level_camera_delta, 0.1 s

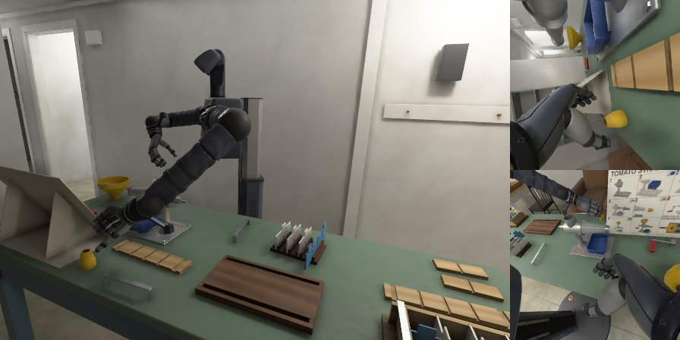R -399 271 1207, 70 71 -7, -36 26 -90, 66, tips 15 6 124, 21 88 126, 4 88 125, -12 88 122, -27 88 110. L -445 409 700, -70 64 -30, 40 1 -92, 81, tips 15 1 124, 22 -95 125, 4 -94 126, -12 -95 122, -28 -96 107. Base. Camera 487, 1 25 97, 100 -3 0

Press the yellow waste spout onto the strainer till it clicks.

R500500501500500500501t499500500i500500500m500500500r500501500l499502499 L498505495499502499500t500500500i500500500m500500500r500501500l500500500 B500500500
